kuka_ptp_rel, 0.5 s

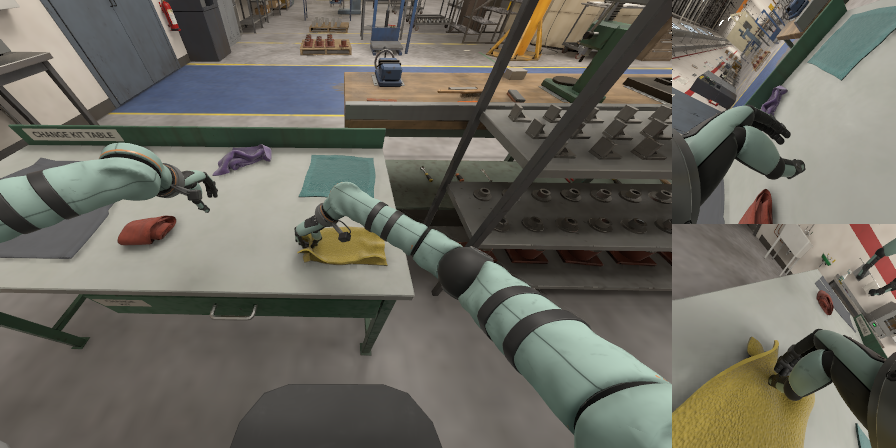R joints 65 13 -49 61 99 -74 -26, 518 82 220, 0 3 -100, -1 100 3, 2, tips 14 27 102, 17 42 104, 5 42 103. L joints 64 82 -58 111 75 -65 73, 549 318 366, 9 0 -100, -100 0 -9, 36, tips 13 -15 105, 17 -64 106, 3 -63 105. Torso joints 245. Base. Head 0 42. Camera 139 2 752, 66 0 -76, 0 -100 0

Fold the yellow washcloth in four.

R: PTP_REL {A1 0.15, A2 0.41, A3 0.07, A4 0.66, A5 0.26, A6 -0.38, A7 0.56}
R: GRIP(0.0)
R: SET_thumb({thumb_x 0.0, thumb_y 4.9, thumb_z -1.3})
R: SET_index({index_x -1.2, index_y -5.7, index_z -1.9})
R: SET_middle({middle_x 0.6, middle_y -5.4, middle_z -1.1})
L: PTP_REL {A1 0.07, A2 -0.09, A3 -0.02, A4 -0.02, A5 0.00, A6 -0.13, A7 0.07}
